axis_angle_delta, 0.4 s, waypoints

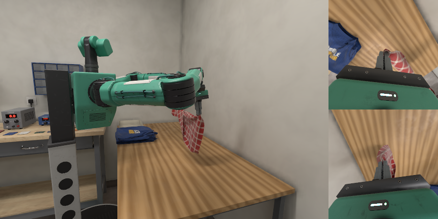R 530 -414 331, 14 -4 -99, -95 29 -14, 3. L 654 -19 332, 14 -4 -99, 29 -95 8, 2. Base. Camera -98 -1018 477, 54 83 -15, 84 -55 1

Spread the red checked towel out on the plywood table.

right position: 0.0 0.0 0.0; rotation: -0.95 0.28 0.16 0.1; gripper: 0.6
left position: 0.0 0.0 0.0; gripper: 0.5
base: 0.0 0.0 0.0
